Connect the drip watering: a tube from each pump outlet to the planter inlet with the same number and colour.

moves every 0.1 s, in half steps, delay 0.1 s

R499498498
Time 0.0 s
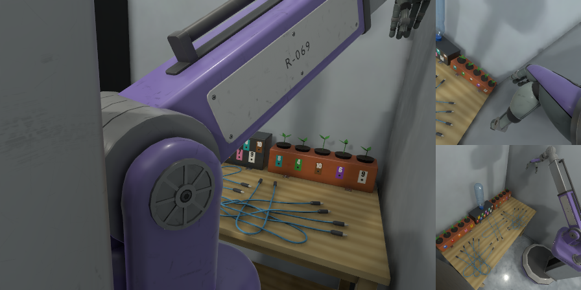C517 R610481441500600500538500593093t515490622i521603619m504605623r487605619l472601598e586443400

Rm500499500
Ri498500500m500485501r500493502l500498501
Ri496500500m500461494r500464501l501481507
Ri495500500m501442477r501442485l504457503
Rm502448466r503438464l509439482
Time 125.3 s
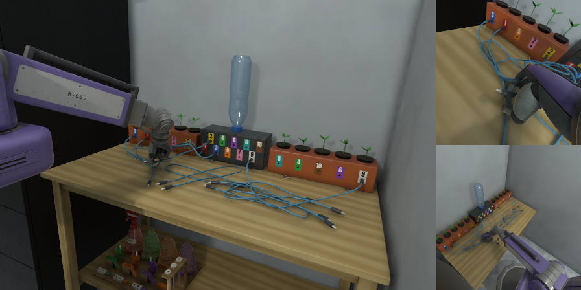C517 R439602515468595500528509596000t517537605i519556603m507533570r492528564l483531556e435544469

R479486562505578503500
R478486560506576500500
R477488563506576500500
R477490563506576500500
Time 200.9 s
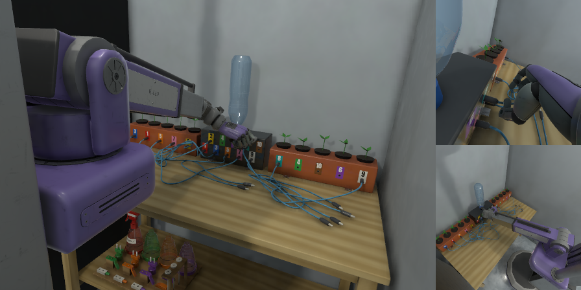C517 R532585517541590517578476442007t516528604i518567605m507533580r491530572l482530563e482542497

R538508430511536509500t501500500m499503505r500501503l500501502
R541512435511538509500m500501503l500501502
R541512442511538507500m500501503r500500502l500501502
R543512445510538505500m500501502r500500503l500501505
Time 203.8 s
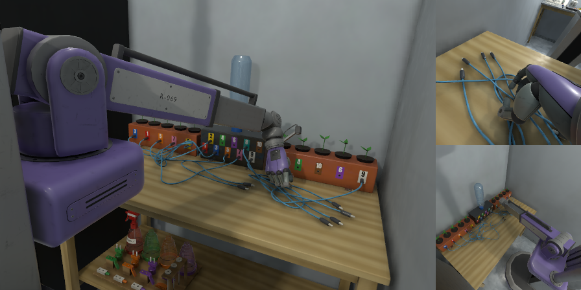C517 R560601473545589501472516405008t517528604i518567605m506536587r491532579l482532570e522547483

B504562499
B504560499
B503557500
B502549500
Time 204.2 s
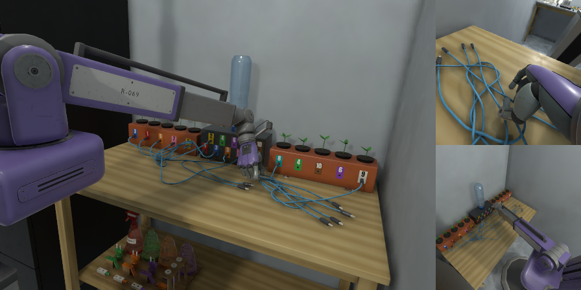C517 R537601484546589501472516405008t517528604i518567605m506536587r491532579l482532570e500547494

B502538500
B502524500
hold
hold
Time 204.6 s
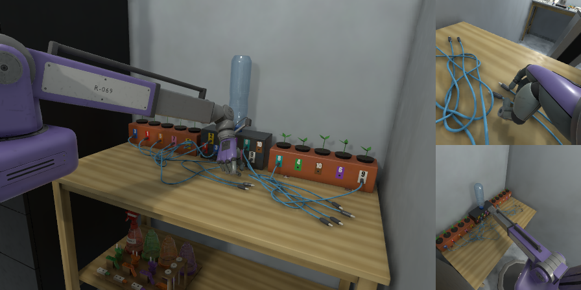C517 R524601490546589501472515405008t517528604i518567605m506536587r491532579l482532570e490547499

hold
hold
hold
hold
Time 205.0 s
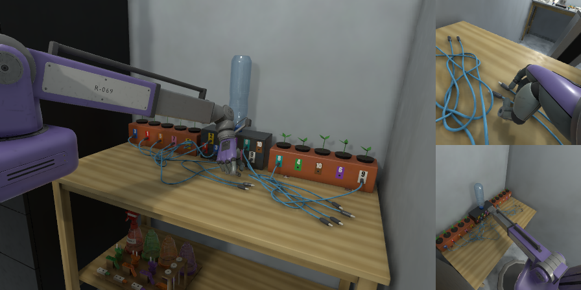C517 R525601490546589501472516405008t517528604i518567605m506536587r491532579l482532570e490547499

hold
R511508494
R522520490498502501500
R530534488494502502500
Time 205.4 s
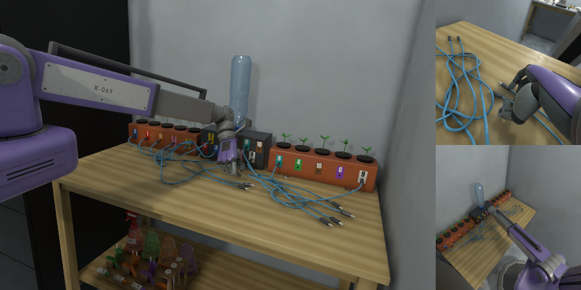C517 R527603489546589501472515405008t517528604i518567605m506536587r491532579l482532570e492549498

R530540488492502501500
R520536491494502500500
R511526494496502501500
R504512499
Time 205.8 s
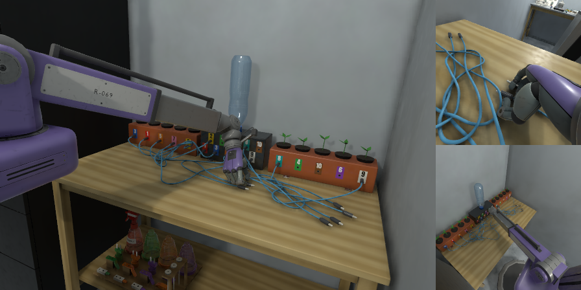C517 R531610487545589496470511405008t517528604i518566605m506536587r491532579l482532570e497556500

R500504500498500501500
R500504500
Ri499501500
hold
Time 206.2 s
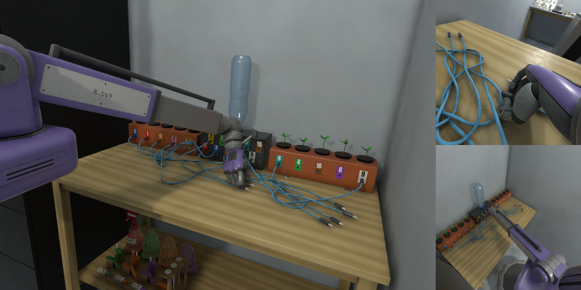C517 R531610487544590495470509405008t517528604i518566605m506536587r491532579l482532570e497557500

Rt500503500i500497500
Rt500505500i500496500
hold
Ri501495499
Rt501502500i501495499
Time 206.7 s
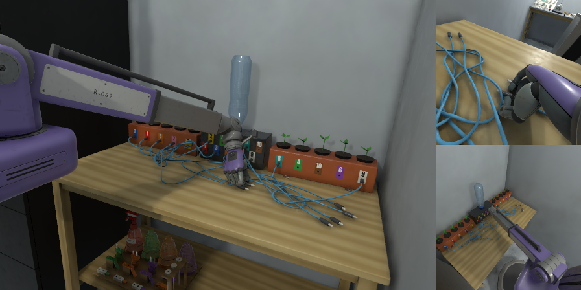C517 R531610487544590495470509405002t517533604i518563605m506536586r491532579l482532570e498557500

Rt501502500i501495499
Rt500503500i500495499
Rt500503500i501495499
Rt500503500i501495499
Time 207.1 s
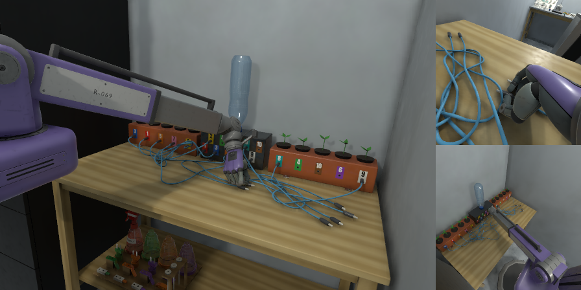C517 R531610487544590495470509405000t517535604i519557604m506536586r491532579l482532570e498557500

Rt500502498i500497498r500499499
Rt501506497i501495497m500499497r500499496l501500498
Rt501509495i501493495m500498496l501499496
R501496489504502499500t501508495m500498496r500499496l502499496
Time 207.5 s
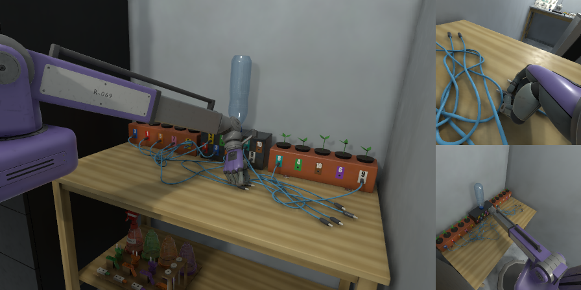C517 R531610487544590495470509405000t518535605i519556604m506536585r491531577l482532569e498557500

R503482472506504498500m500498496r500499496l502499496
R506480443504508499500m500498496r500499496l501500496
R510494416502512499500t500506496i501495497m500499496r500499496l501499496
R510514416498512501500t500504496i501496498m501499496r500499496l501500497
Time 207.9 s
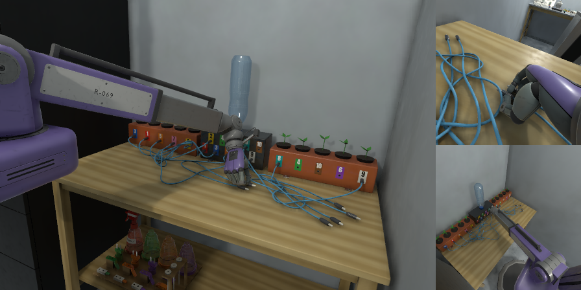C517 R532608480544590495467511406000t518535606i519556603m506533580r492530573l483531563e499554491

R506526443496508499500m501499496r500499496l500500498
R502524476494504502500m500500497r500500496
R499516492496502501500t499504497l500500501
Rl500500501
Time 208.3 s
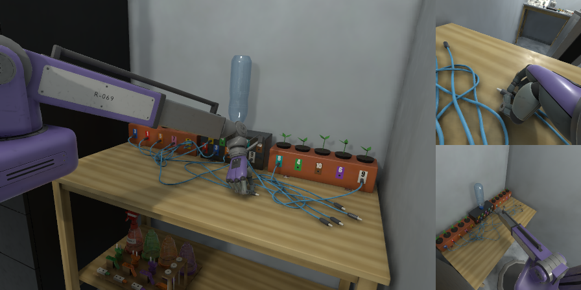C517 R533611470544590491462509408000t519535605i520556603m507533576r492529569l483531560e501557486

Rt498505497i500495498m500500499r500500497l501500500
Rt499506497i501495498m500500497r500500496l501500499
Rt499507496i501494497m500500496l501500498
Rt499505497i501496498m500500498r500500498l500500499
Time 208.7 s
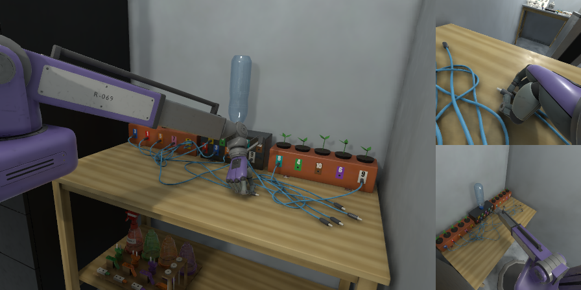C517 R533611470544589490462509408000t520535605i520556602m507533574r492529567l483531559e501558486

R501512497t500501500i500499500m500500502r500500501l500500501
Rt500499500i500501500r500500502l500500502
R501510497
Rt499498500i499501501
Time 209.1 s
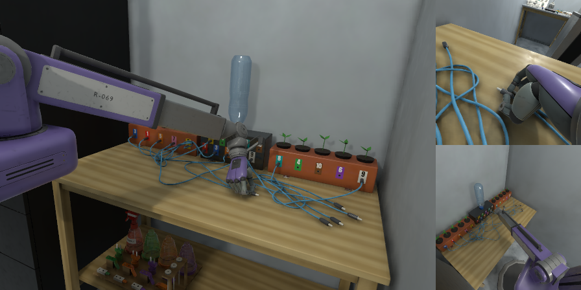C517 R533612470544589490462509408000t520535604i520556602m507533575r492529568l483530559e501558486

Ri499502502
R500506500
Rt499499501
Ri500502501
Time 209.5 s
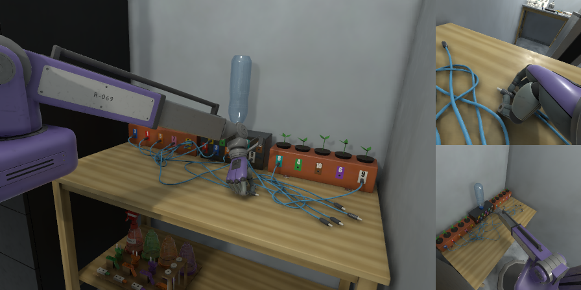C517 R533612470543590490462509408000t520533604i519557602m507533575r492529568l483530560e501558486

hold
Rt499500501
Ri499501501
Rt497501500i499501502m499503512r499502510l499502511
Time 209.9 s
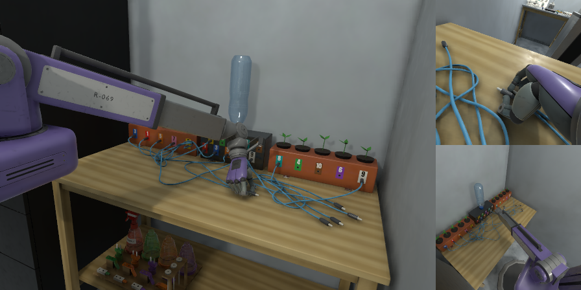C517 R533612470543590490462509408000t520533605i519558603m507533575r492529568l483530560e501558486

Rt499511494i501493496m500503510r499502509l500502510
Rt501520487i504484488m500501504r499501504l500501505
Rt503527480i506477479m500499496r500500496l502500497
R503506501t503525482i506479481r500499496
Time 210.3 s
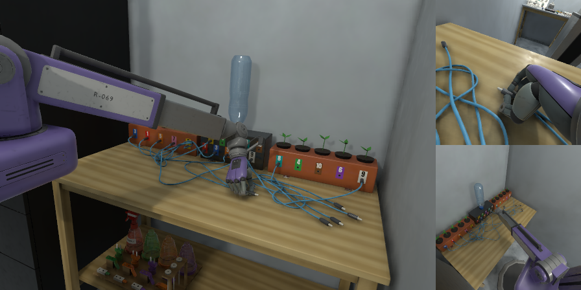C517 R533612470543590491462509408000t519536604i519556602m507535582r492530573l482531567e501558486

R499482504505496496500t503526481i505479482m500499496r500499496l502500496
R494456508509492495500m500499496r500499496l501500496
R483438518513482495500t503524481i505480483m500499496r500499496
R475438532513472495500t502520485i504482486m500499496r500499496l501500496
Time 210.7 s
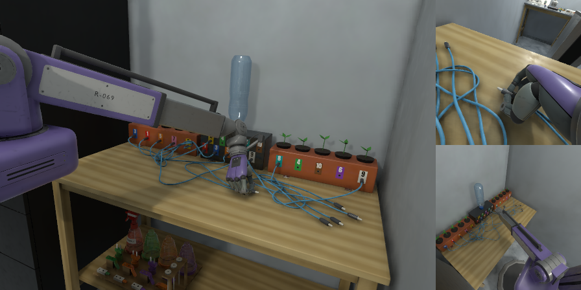C517 R532607471545589496465513407000t518537605i519556603m507533576r492529568l482531561e497551484

R471450539512464498500t502516489i503485490m500499496r500500496l501500496
R471462544510462499500t501512492i502489493m500499496r500500496
R471474544508460499500m500500496l501500498
R469480544506460500500
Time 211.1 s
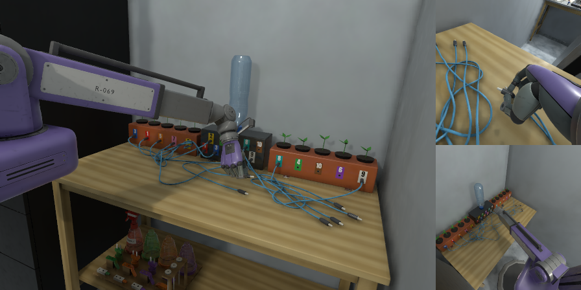C517 R527597480545589514488521403000t518537605i520557603m507532571r493529563l483531557e485542484

R468484543506460500500
R469484544506460500500
R469486544504460501500
R471486544505460502500
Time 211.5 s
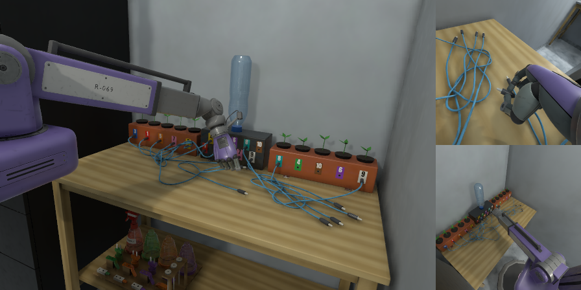C517 R520594489539588528515524404000t518537605i520557603m507532570r493528563l483531556e476539484

R470488542505460503500
R470488542505462503500
R470490542505462502500
R471490544505460503500
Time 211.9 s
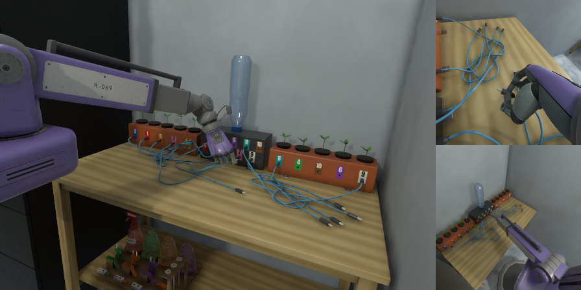C517 R514592499528587540540527412000t518537605i520557603m507532570r493528563l483531556e469536483

R471490544505460503500
R471488544506460504500t503512492l501500501
R471488544504460505500
R472488543504460505500t503515490i502486491
